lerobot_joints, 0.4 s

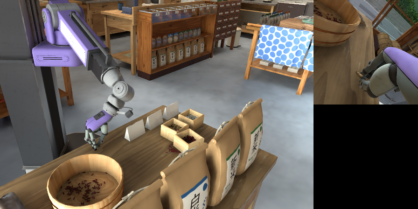R joints 53 68 83 -44 -78 111, 259 -503 708, -8 -8 -99, -87 -49 11, 1, tips 14 39 122, 23 54 121, 7 56 123, -8 29 65, -16 31 56. Torso joints 603. Camera 441 -1275 1300, 5 88 -47, 100 -4 3
{"j1.pos": 53.2, "j2.pos": 68.4, "j3.pos": 82.5, "j4.pos": -44.2, "j5.pos": -77.8, "j6.pos": 111.3, "grip.pos": 1, "thumb_x.pos": 14.3, "thumb_y.pos": 39.3, "thumb_z.pos": 121.6, "index_x.pos": 23.1, "index_y.pos": 54.2, "index_z.pos": 121.0, "middle_x.pos": 6.7, "middle_y.pos": 55.6, "middle_z.pos": 122.7, "ring_x.pos": -7.7, "ring_y.pos": 28.6, "ring_z.pos": 64.6, "little_x.pos": -16.4, "little_y.pos": 31.4, "little_z.pos": 56.2, "t1.pos": 602.7}

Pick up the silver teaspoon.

{"j1.pos": 53.2, "j2.pos": 67.5, "j3.pos": 85.5, "j4.pos": -44.3, "j5.pos": -77.2, "j6.pos": 111.9, "grip.pos": 0, "thumb_x.pos": 17.3, "thumb_y.pos": 51.3, "thumb_z.pos": 117.6, "index_x.pos": 22.1, "index_y.pos": 49.5, "index_z.pos": 119.6, "middle_x.pos": 5.7, "middle_y.pos": 47.6, "middle_z.pos": 119.7, "ring_x.pos": -7.9, "ring_y.pos": 28.8, "ring_z.pos": 63.4, "little_x.pos": -15.9, "little_y.pos": 31.4, "little_z.pos": 56.7, "t1.pos": 602.7}
